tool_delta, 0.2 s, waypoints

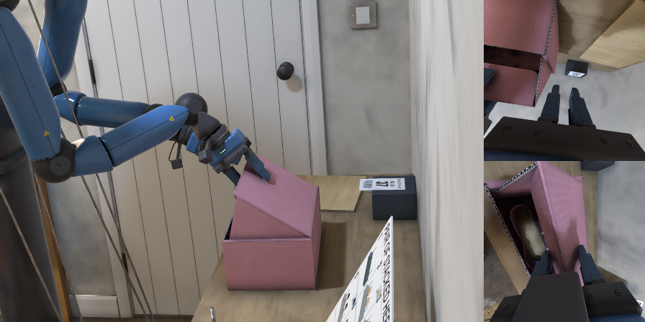R -27 614 1546, 58 81 -10, 80 -59 -12, 47. L -72 612 1727, 86 48 -17, 20 0 98, 20. Base. Camera 801, -3 34 94, 100 10 0

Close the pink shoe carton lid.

R501481513483501499499 L498507498500503500500 B500500500
